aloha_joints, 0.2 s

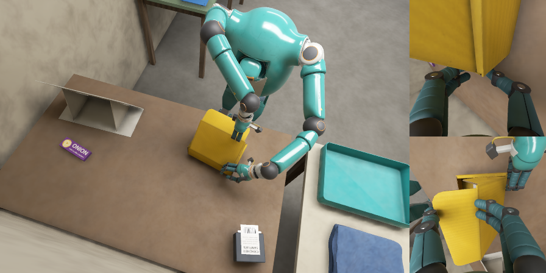R joints 134 17 -113 69 133 -66 64, 487 98 217, 5 1 -100, 100 -2 5, 70, tips 0 -84 142, 12 2 143, -12 3 143. L joints 66 42 -45 61 102 -64 -79, 614 121 65, 13 -67 -73, 13 74 -66, 26, tips 0 22 145, 12 -21 146, -12 -21 146. Torso joints 464. Base. Camera 1024 154 1146, -44 -18 -88, -46 89 5
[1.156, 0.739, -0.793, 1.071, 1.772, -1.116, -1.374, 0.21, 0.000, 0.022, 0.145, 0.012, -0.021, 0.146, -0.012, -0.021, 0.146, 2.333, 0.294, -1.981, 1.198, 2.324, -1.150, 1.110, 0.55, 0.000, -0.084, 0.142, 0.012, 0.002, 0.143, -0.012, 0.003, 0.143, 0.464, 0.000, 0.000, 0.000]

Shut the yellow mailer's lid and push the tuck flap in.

[1.155, 0.742, -0.791, 1.077, 1.776, -1.122, -1.382, 0.21, 0.000, 0.023, 0.146, 0.012, -0.023, 0.147, -0.012, -0.020, 0.146, 2.328, 0.287, -1.993, 1.192, 2.308, -1.133, 1.116, 0.44, 0.000, -0.062, 0.151, 0.012, 0.002, 0.144, -0.012, 0.000, 0.142, 0.463, 0.000, 0.000, 0.000]
